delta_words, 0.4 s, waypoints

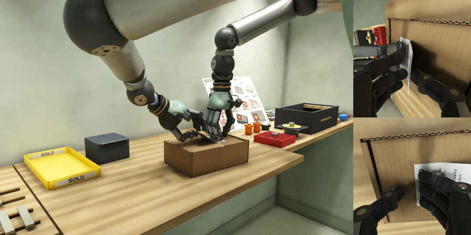R 149 224 889, -1 100 1, -84 0 -54, 20, tips 0 -20 145, 23 18 146, 0 18 147, -23 17 146. L 59 205 829, 68 59 44, -50 81 -31, 1, tips 0 5 141, 23 -21 146, 0 -14 143, -23 -21 146. Base. Camera 321, 0 19 98, 100 0 0

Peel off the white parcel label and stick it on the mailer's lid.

R right 1 down 3 near 1 ccw 1 open 1t500499500i500500500m500501501r500505502 L left 22 up 9 near 15 open 37t500526503i500487500m500484503r500487500 B501500500
